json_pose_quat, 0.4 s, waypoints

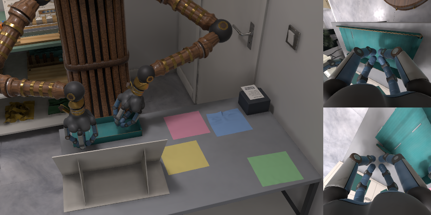R 584 -167 62, 0 0 -100, 14 99 0, 20, tips 0 -20 179, 19 0 179, 0 20 178, -20 0 179. L 478 20 50, -1 -47 -88, -69 64 -33, 12, tips 0 16 179, 16 0 179, 0 -16 178, -16 0 179. Base. Camera 1927 -187 1296, -75 21 -62, 28 96 -1
{"right": {"position": [0.584, -0.167, 0.062], "rotation": [0.002, -0.068, -0.998, 0.002], "gripper": 0.020, "thumb": [0.000, -0.020, 0.179], "index": [0.019, 0.000, 0.179], "middle": [0.000, 0.020, 0.178], "ring": [-0.020, 0.000, 0.179]}, "left": {"position": [0.478, 0.020, 0.050], "rotation": [0.096, 0.360, -0.901, 0.222], "gripper": 0.012, "thumb": [0.000, 0.016, 0.179], "index": [0.016, 0.000, 0.179], "middle": [0.000, -0.016, 0.178], "ring": [-0.016, 0.000, 0.179]}, "base": [0.000, 0.000, 0.000]}

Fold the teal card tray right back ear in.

{"right": {"middle": [0.000, 0.019, 0.178]}, "left": {"position": [0.479, 0.018, 0.003], "rotation": [0.095, 0.361, -0.901, 0.222], "gripper": 0.013, "middle": [0.000, -0.016, 0.179]}}
